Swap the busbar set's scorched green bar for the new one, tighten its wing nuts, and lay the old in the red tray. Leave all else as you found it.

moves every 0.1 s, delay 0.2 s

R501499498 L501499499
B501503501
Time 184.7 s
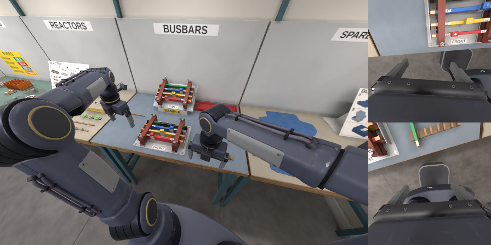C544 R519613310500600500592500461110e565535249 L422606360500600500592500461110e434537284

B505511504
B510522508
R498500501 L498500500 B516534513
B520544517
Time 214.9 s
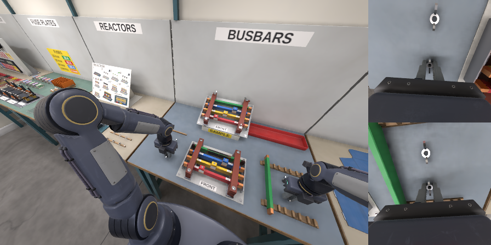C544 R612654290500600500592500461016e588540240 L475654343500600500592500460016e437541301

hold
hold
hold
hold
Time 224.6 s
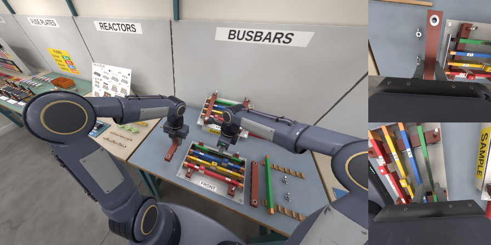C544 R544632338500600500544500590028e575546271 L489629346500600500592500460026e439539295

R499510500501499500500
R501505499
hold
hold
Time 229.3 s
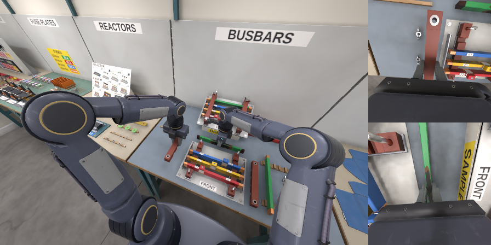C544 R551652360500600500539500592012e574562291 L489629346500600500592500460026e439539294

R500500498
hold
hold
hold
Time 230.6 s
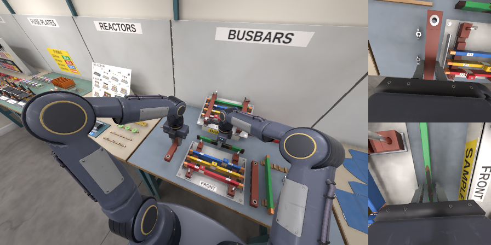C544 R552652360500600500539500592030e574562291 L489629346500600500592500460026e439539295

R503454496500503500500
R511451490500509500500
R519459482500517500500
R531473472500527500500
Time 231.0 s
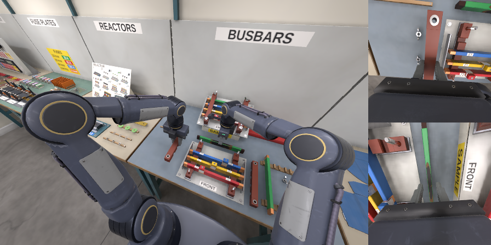C544 R552637359500600500542500591034e574556285 L489629346500600500592500460026e439539295

R539486465500535500500
R545495460500540500500
R548498457500542500500
R550499455500544500500
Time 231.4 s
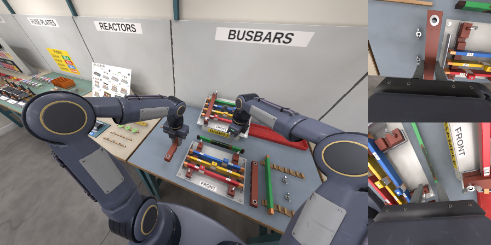C544 R566628348500600500575500566034e579547271 L489629346500600500592500460026e439539295

R549499456500544500500
R548500457499543500500
R545500460499541500500
R538499466500535500500
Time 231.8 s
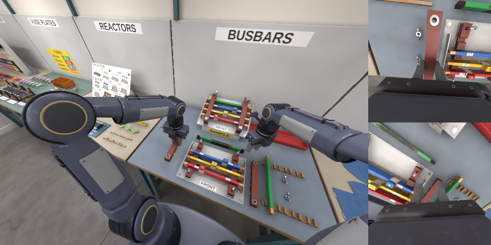C544 R586628330500600501599500510034e583541254 L489629346500600500592500460026e439539295

R530499473500527500500
R518499483500516500500
R510499491499508500500
R503499496499503500500
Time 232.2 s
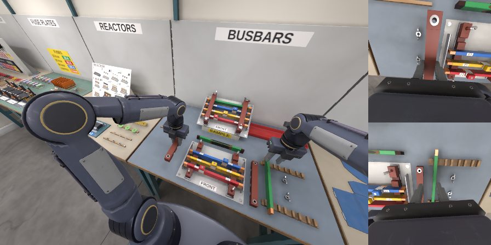C544 R600628318500600500594500465034e584539246 L489629346500600500592500460026e439539295

hold
hold
hold
hold
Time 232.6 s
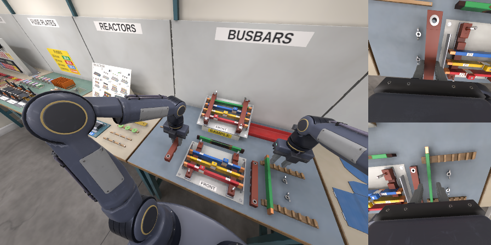C544 R602628316500600500592500461034e584539246 L489629346500600500592500460026e439539295

hold
R499500500
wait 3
R498501494
R496504489
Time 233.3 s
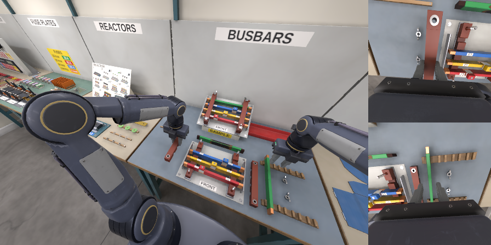C544 R602628316500600500592500461034e584539246 L489629346500600500592500460026e439539295

R492512480
R491521476
R492532479
R495537487500501500500
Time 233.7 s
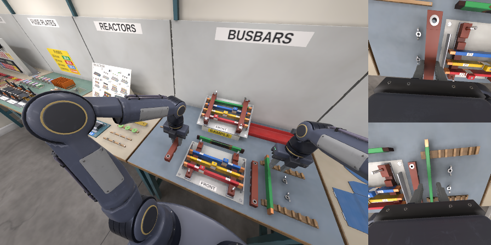C544 R599633310500600500592500461034e584538242 L489629346500600500592500460026e439539295

R497536493
R499529497
R500519499
R500511499
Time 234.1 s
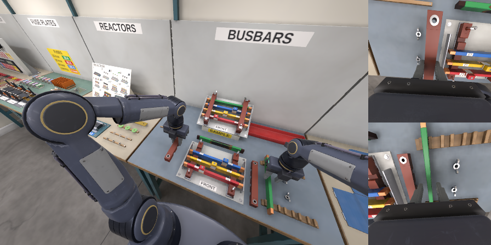C544 R598647306500600499592500461034e585540246 L489629346500600500592500460026e439539295

R500504499501500499500
hold
hold
R499499500500500500466
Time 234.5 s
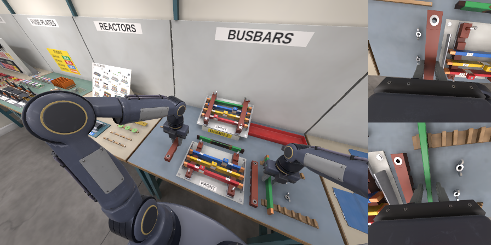C544 R598650306501600500592500461034e586540248 L489629346500600500592500460026e439539295

hold
hold
hold
hold
hold
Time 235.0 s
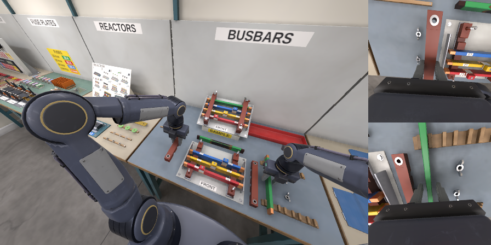C544 R598650306501600500592499461028e586540248 L489629346500600500592500460026e439539295

hold
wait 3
R500495499
R500489499
R500478499
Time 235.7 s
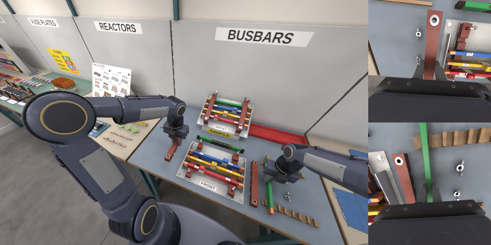C544 R597650306500600500592500461012e586540248 L489629346500600500592500460026e439539295

R499468499
R499458500
R499456500
R497463502500497500500
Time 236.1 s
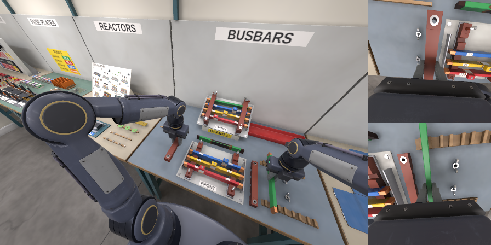C544 R597639306500600500592499461012e584538241 L489629346500600500592500460026e439539295

R492473504500493500500
R482483510500486500500
R472492515501478500500
R461496522500469500500
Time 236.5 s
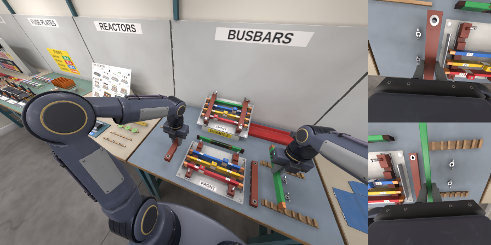C544 R594628308500600500595499470012e582537238 L489629346500600500592500460026e439539295

R454497527500463500500
R449497530500459500500
R447498531501458500500
R448497530501459500500
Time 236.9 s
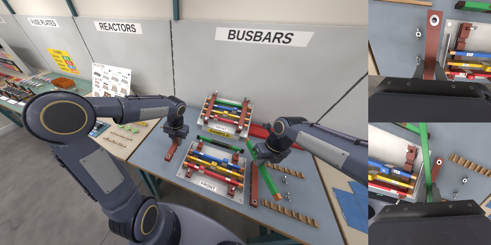C544 R576627319500600500598500521012e581538247 L489629346500600500592500460026e439539295

R449497529500459501500
R451497528500461501500
R454498526501463500500
R462497521501469500500
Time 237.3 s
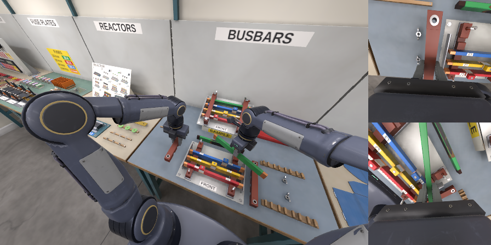C544 R555628332500600499570500572012e578542261 L489629346500600500592500460026e439539295

R472498515501478501500
R484503509500487501500
R493510504500494500500
R498516500
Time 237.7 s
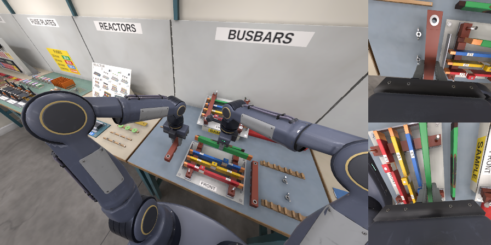C544 R543628339500600500541500591012e574545271 L489629346500600500592500460026e439539295

R500519499
R501514498
R501507499
hold
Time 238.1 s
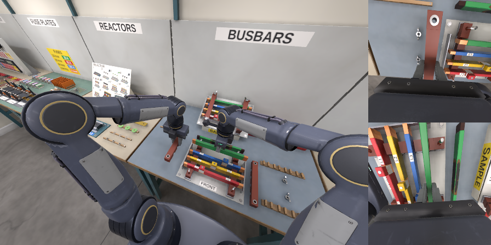C544 R542636339500600500540500592012e574547274 L489629346500600500592500460026e439539295

hold
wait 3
R501497498
hold
hold
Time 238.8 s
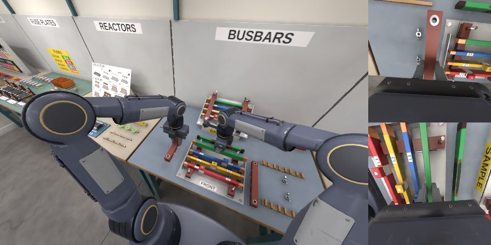C544 R542637339500600500540500592012e574547274 L489629346500600500592500460026e439539295

hold
R500499499500499500500
R499501499
R499504499
R500507499
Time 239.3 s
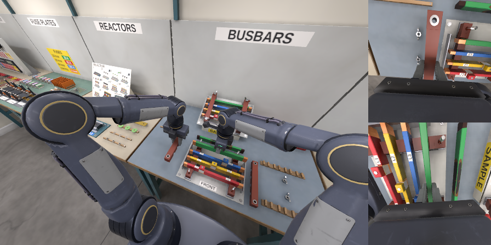C544 R542638339500600500539500592012e574547274 L489629346500600500592500460026e439539295

R501511499
R500512499
R500510499
R500506499
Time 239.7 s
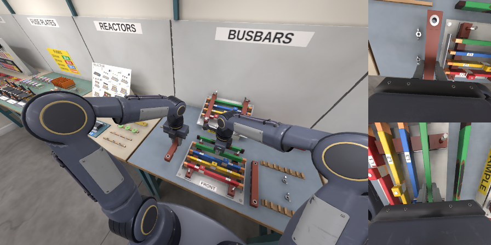C544 R542643339500600500539500592012e574549276 L489629346500600500592500460026e439539295

R500503499
R500500499
R500498499
hold
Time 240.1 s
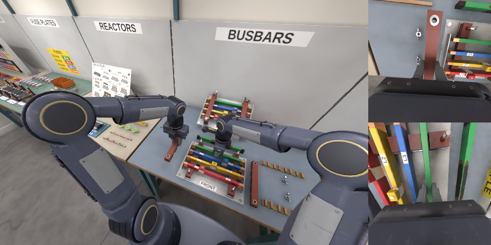C544 R542646339500600500539500592012e574550278 L489629346500600500592500460026e439539295

hold
R500500499501500500514
hold
hold
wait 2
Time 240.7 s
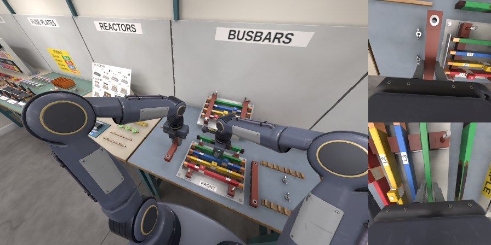C544 R542646340500600501539499592026e574549278 L489629346500600500592500460026e439539295

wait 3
R501487498
R502474497500501500516
R506464494500507500500
R513466488500515500500
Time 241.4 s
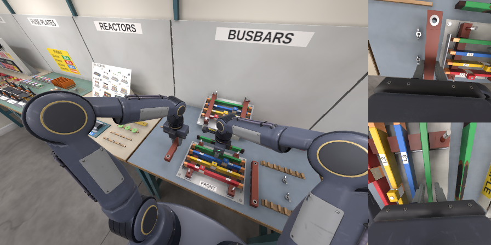C544 R543643339500600501539499592026e574548275 L489629346500600500592500460026e439539295

R523477480500526500500
R533491472500537500500
R541499465499546500500
R547500460500553500500
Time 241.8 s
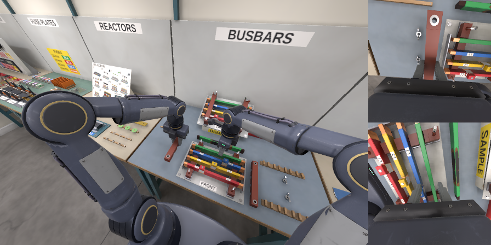C544 R549632334500600501562499578042e576542264 L489629346500600500592500460026e439539295

R548499458500555500500
R547499459500554500500
R543499463499549500500
R535501469499541500500
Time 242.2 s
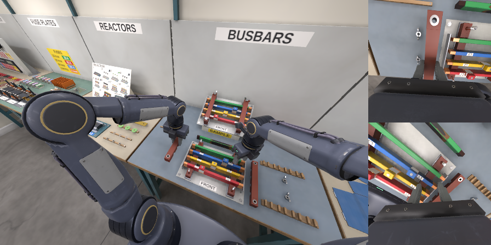C544 R568632318500600501599500516042e580537246 L489629346500600500592500460026e439539295

R523505479499528500500
R514511487500517500500
R507521494500508499500
R503528497
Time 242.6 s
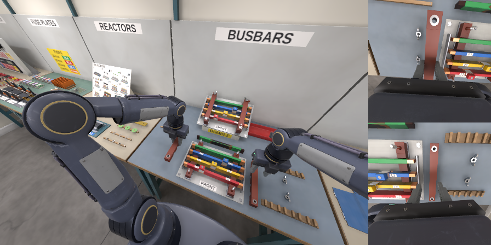C544 R581633307500600500594500465042e581537238 L489629346500600500592500460026e439539295

R500526499500500500500
R500518499
R500509499
hold
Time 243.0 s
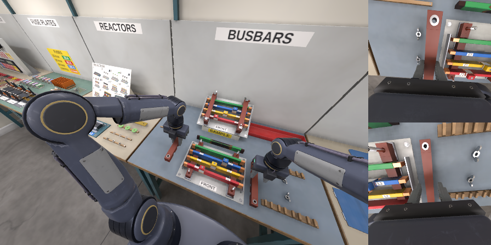C544 R582643306500600500592500460042e581538244 L489629346500600500592500460026e439539295

hold
R499499500
hold
R499503500
R498507500
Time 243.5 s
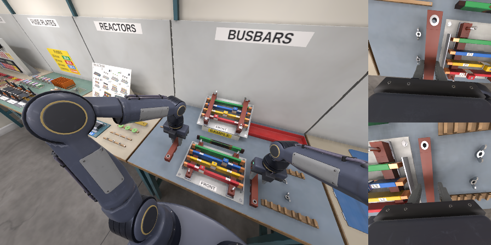C544 R582645306500600500592500461042e581538245 L489629346500600500592500460026e439539295

R499514500
R499518500
R500515499
R500509499
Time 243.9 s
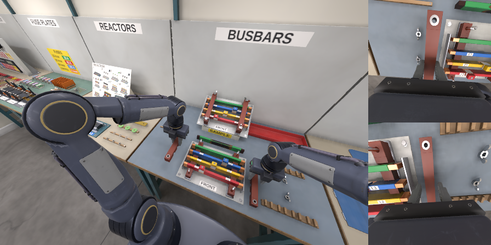C544 R582649307500600500592500461042e582539249 L489629346500600500592500460026e439539295

hold
hold
hold
R500500499500500500460
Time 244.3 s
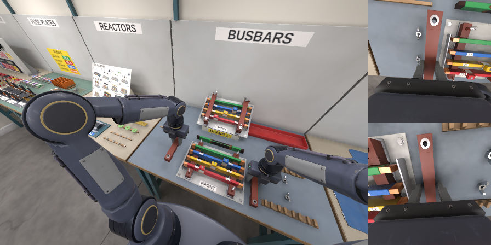C544 R582653307500600500592500461042e582539250 L489629346500600500592500460026e439539295

R500500499500500500460
R500499499500500500460
R500499499500500500465
hold
hold
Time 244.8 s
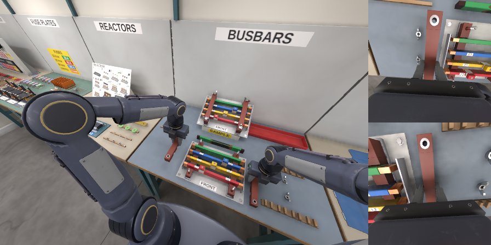C544 R582653306500600500592500461025e582539250 L489629346500600500592500460026e439539295

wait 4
R499495499
R499490499
R500482500
R500475499
R500467499
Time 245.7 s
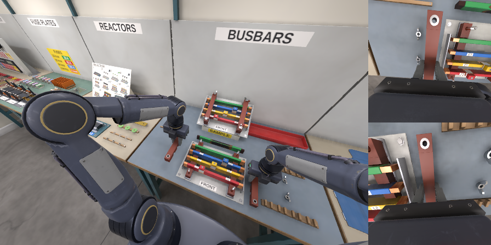C544 R581650306500600500592500461026e582539248 L489629346500600500592500460026e439539295

R499461499
R498463500 L501499498
R497469501 L504499497
R492478503 L511499495
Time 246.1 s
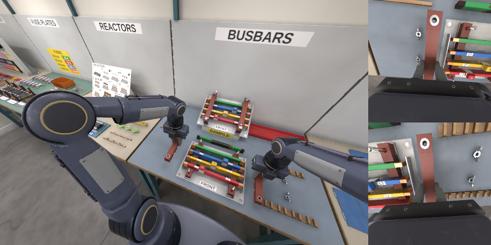C544 R581637307500600500592500461026e581537239 L489629346500600500592500460026e439539295

R485485505 L518499492
R477492508 L525498489
R471496511 L530498486e508503513
R467499513 L533499485
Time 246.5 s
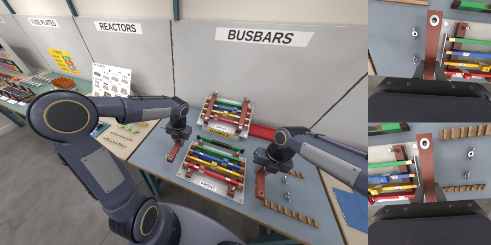C544 R577629308500600500592500461026e580536238 L495629344500600500592500461026e441539297

R467500513 L533500485
R472500511 L528499486500500499500
R478500509 L522499489
R487504505 L514504493
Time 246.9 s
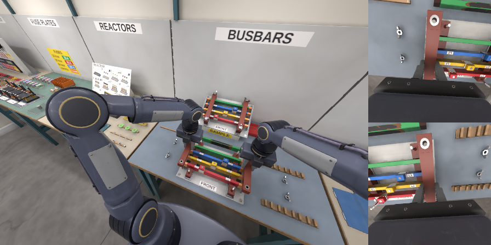C544 R564629314500600500592500461026e577536245 L508629338499600500592500460026e446540303

R493508502 L508508496
R498506500 L503507497
R499501499
hold
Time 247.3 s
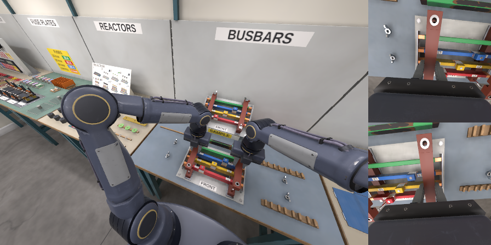C544 R559631316500600500592500461026e576537248 L513631336500600500592500461026e448541305

hold
R500499499 L500499500
R501500499500499500500 L501499501
R501501499 L500500501
